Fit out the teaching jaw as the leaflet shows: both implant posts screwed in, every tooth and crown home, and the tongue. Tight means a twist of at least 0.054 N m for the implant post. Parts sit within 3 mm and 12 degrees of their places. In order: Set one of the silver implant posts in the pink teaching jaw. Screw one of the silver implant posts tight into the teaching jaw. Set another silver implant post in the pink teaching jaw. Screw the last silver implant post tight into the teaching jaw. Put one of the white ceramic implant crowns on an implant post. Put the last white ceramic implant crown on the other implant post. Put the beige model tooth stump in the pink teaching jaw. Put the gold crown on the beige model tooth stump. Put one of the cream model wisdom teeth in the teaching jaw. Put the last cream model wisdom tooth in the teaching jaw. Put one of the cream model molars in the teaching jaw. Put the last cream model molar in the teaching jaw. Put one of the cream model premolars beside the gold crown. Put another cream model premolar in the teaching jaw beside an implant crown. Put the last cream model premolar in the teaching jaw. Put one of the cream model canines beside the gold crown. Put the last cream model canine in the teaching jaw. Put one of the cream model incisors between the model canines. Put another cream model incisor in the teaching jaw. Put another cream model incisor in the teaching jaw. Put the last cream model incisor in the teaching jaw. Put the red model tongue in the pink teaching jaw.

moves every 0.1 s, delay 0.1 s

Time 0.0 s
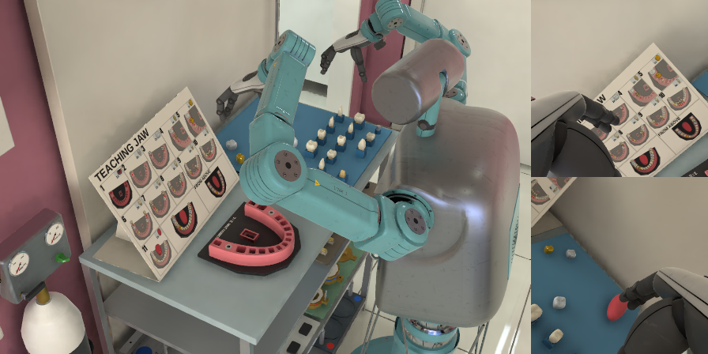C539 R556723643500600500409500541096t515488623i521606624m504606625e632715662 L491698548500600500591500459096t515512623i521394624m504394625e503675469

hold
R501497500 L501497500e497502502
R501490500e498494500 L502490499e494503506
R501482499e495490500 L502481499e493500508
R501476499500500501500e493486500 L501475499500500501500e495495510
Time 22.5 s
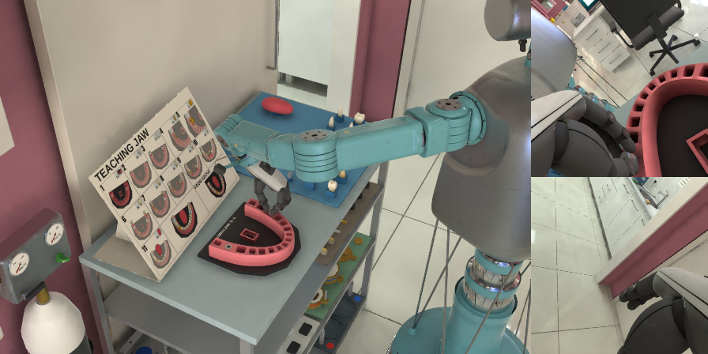C539 R682716682500600500469500595096t515488623i521606624m504606625e754702654 L504768552500600500406500533005t516463624i524445624m507442624e527699515

L502499501500496499500t501500500i500499500m499500500
L502499501499486500500t500501500i500499500m500499500
L501500501499472500500t500501500i500498500m500498500
L501500501500459500500t500501500i500498500m500497500
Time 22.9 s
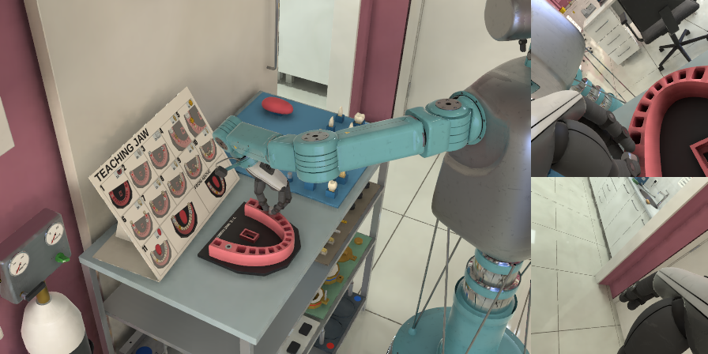C539 R682716682500600500469500595096t515488623i521606624m504606625e755702654 L505767552500600500402500520009t516466625i524443624m506442624e527699515

L500500500500450500500i500498500m500498500
L500500500500447500500
Re499500500 L500499500501446500500t500500499e522498462
L500499500501445500500i500501500
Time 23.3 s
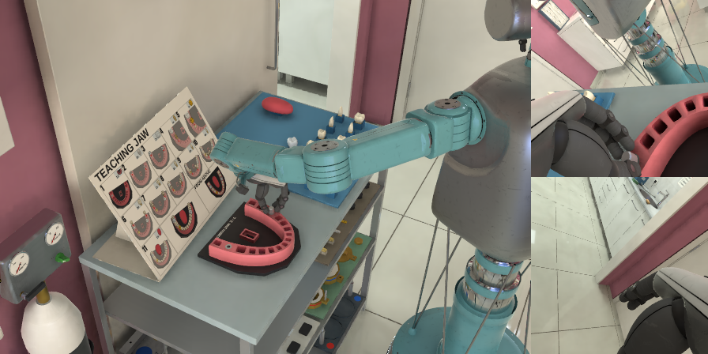C539 R682716682500600500469500595096t515488623i521606624m504606625e755702654 L505768553500600499413499451012t516467625i524441624m506440624e532697505

L501500501501445500500i500501500
L501500500500446500500
L500500500500446500500
L500500500501450500500t500499500
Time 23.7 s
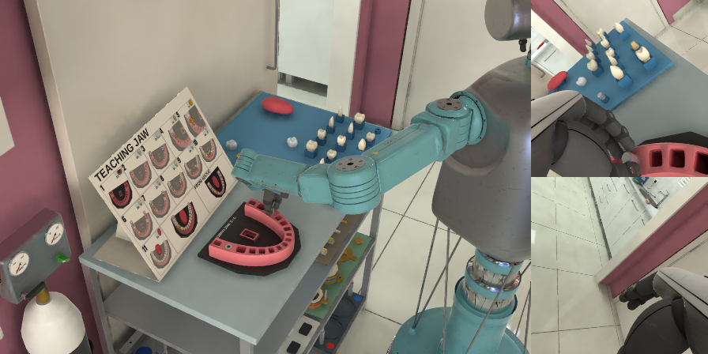C539 R682716682500600500469500595096t515488623i521606624m504606625e755702654 L505768553500600499474499403012t516468624i524442624m506440624e543696488

L500499500501457500500
L500500500500462501500e513478492
L500500500500467501500
L500499501501473500500
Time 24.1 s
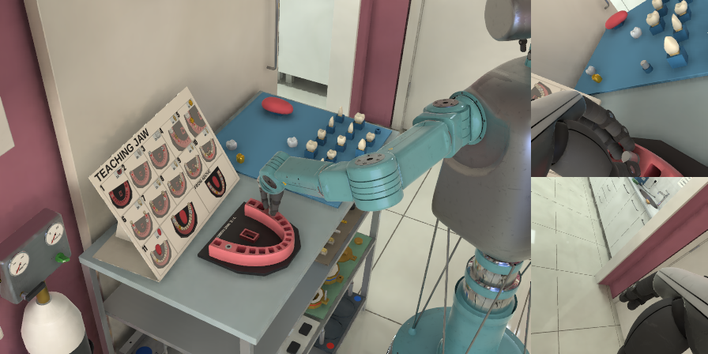C539 R682716682500600500469500595096t515488623i521606624m504606625e754702654 L505768552500600499535499406011t516467624i524442624m506440624e551688481

L501499501501476500500e501485502
L501500501501477500500
L500500500501476500500
L500501499500469499500t501499500
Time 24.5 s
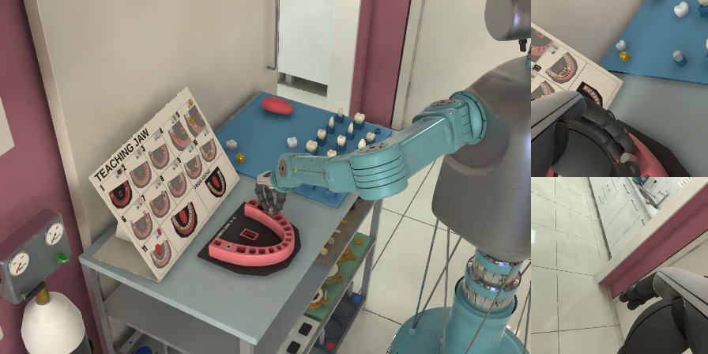C539 R682716682500600500469500595096t515488623i521606624m504606625e754702654 L505768553500600500565500424011t516467624i524442624m506440624e552682481

L499500500499461500500
L498499500499455501500t500501500i500499500
L498499500500450501500e480522515
L499500500500447500500
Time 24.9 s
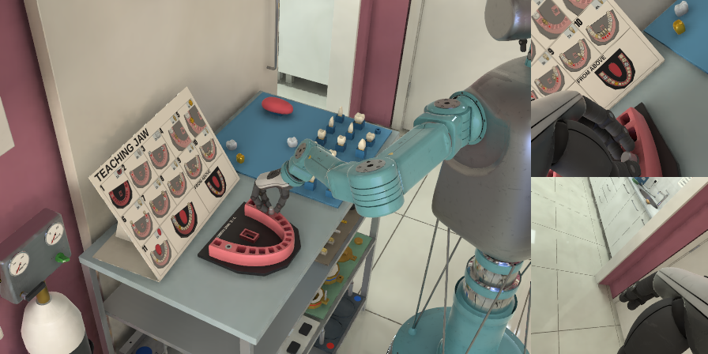C539 R682716682500600500469500595096t515488623i521606624m504606625e754702654 L505768553501600500596499471012t516467624i524442624m506440624e552691480

L500500500499446500500
L500500500499449500500
L500500500499456500500
L501501500499469500500i500499500
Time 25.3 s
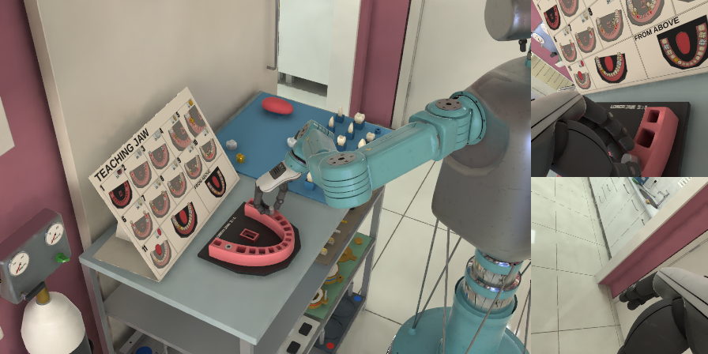C539 R682716682500600500469500595096t515488623i521606624m504606625e754702654 L504767553500600501590500544013t516468624i524441624m506440624e539696492

L501501500499485499500
L500500500499496499500m500499500
L500500499i500498501
Lm500499501
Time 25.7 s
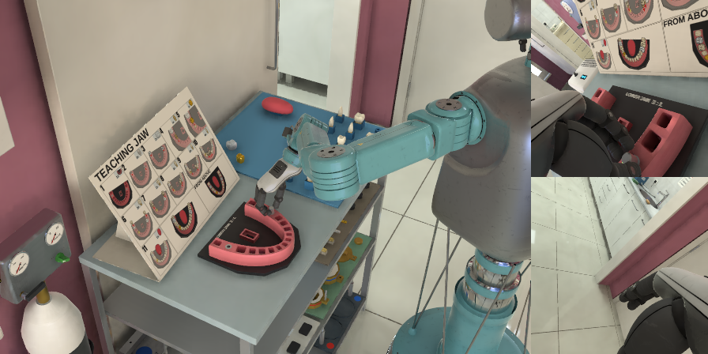C539 R682716682500600500469500595096t515488623i521606624m504606625e754702654 L505767553500600500579500561014t516468624i524440625m506439624e535697499

hold
Lt499499500i500501500m500501500
L500500500500501500500t499496500i500505500m500505500
L500500501500503500500
L500500500500506500500t500498500i499501500m500500499
L500500500500510500500t501489496i499503498m500503497
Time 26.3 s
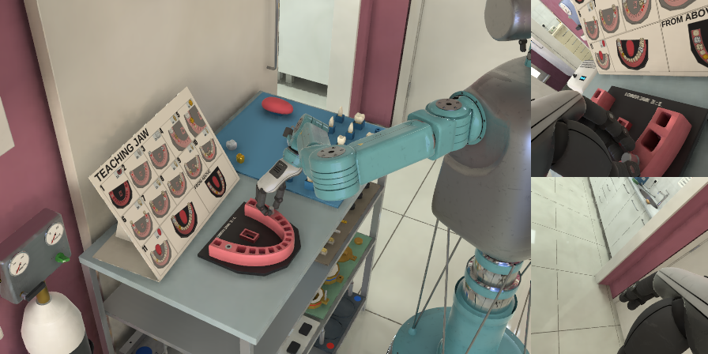C539 R682716682500600500469500595096t515488623i521606624m504606625e754702654 L505767553500600500580500560009t515466624i524442625m506442625e535697499

L500501500500522500500t502480492i498507497m499508496
L499501500500534500500t503475489i498510495m499510495e521498472
L499500499501544500500t503472487i498512495m499512494
L499500499501550500500
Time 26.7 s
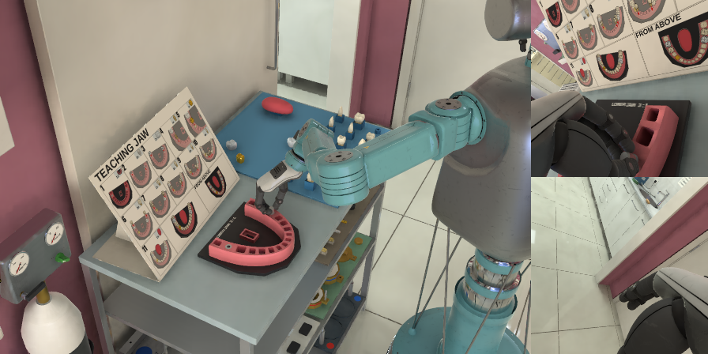C539 R683716682500600500469500595096t515488623i521606624m504606625e754702654 L505768553501600500594499533005t517463623i523444624m506443623e539696492

L499500500500553500500t501471486i498512495m500512494
L499500500500553500500t500472487e526485480
L499500500501546500500t500474488i497511496m500511495
L499500501502538500500t499476489i497510496
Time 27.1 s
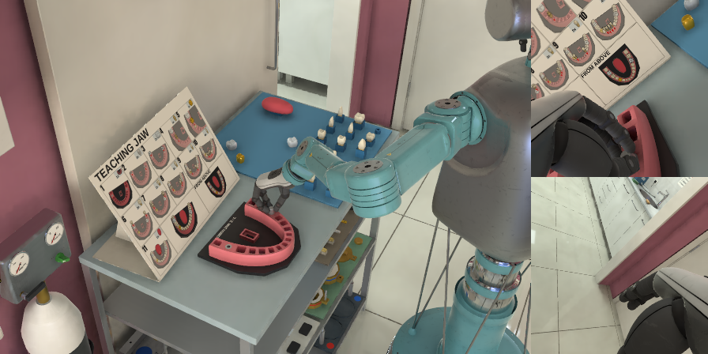C539 R683716682500600500469500595096t515488623i521606624m504606625e754702654 L505768553501600499592498461003t518463623i524445624m506443623e552691480

L499500501501534500500t499478490i498509496m500510495
L499500501501530500500t498480491i498509496m500509496e492475511
L499500501501525500500t498481492i498508497m500508496
L498500501501522501500t497482492e496501503
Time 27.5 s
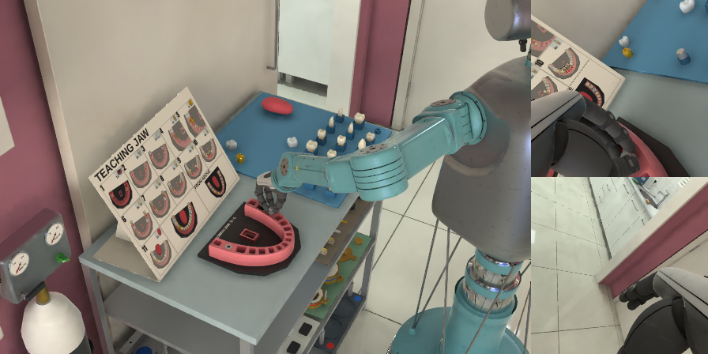C539 R682716682500600500469500595096t515488623i521606624m504606625e754702654 L505768552501600499561499421004t518463623i524444624m506443624e552681482

L498500501500521501500t497482493m500508497
L498500502500521500500i499508497
L498500502500528499500
L499500501500538500500
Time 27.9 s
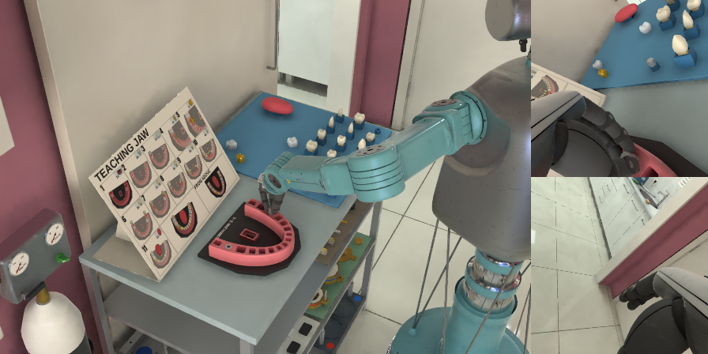C539 R683716682500600500469500595096t515488623i521606624m504606625e754702654 L505768552500600499534499406004t517464623i523444624m506444624e551685482

L499500502501545500500
L499500502501550500500t496483493i498506498m500506497
L500500502500553500500
L500500502500554500500t496484494
